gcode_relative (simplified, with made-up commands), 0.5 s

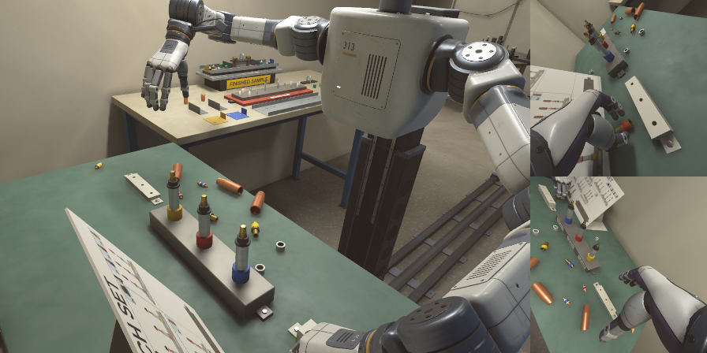R 465 -302 231, 0 0 -100, 86 50 0, 96, tips 15 -12 123, 21 106 124, 4 106 125, -13 107 122, -28 104 102. L 612 352 35, 7 0 -100, -6 100 0, 29, tips 14 -24 124, 24 -68 126, 6 -69 125, -10 -40 66, -21 -39 59. Base. Camera 879 488 502, -60 -64 -48, -75 66 7

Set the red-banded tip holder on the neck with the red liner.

T2 G91 G1 X-0.2 Y-0.7 Z-16.7 A0.0 B0.0 C0.0 S29.6
